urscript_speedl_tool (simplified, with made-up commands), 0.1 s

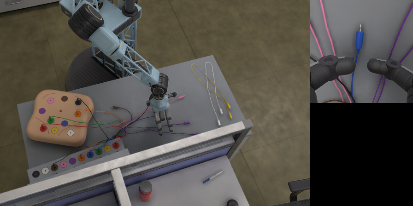R 124 1771 895, 3 100 -8, 34 -8 -94, 16, tips 0 -21 157, 30 123 158, 0 19 160, -30 124 157. Base. Camera 1811, 5 88 48, 100 -6 0

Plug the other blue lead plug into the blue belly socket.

speedl(in_tool([0.008, -0.003, 0.032, -0.02, 0.01, 0.12]), a=5)
rq_move(228)
set_thumb([0.000, 0.000, 0.000])
set_index([0.000, 0.000, 0.000])
set_middle([0.000, 0.000, 0.000])
set_ring([0.000, 0.000, 0.000])
set_base([0.000, 0.000, 0.00])
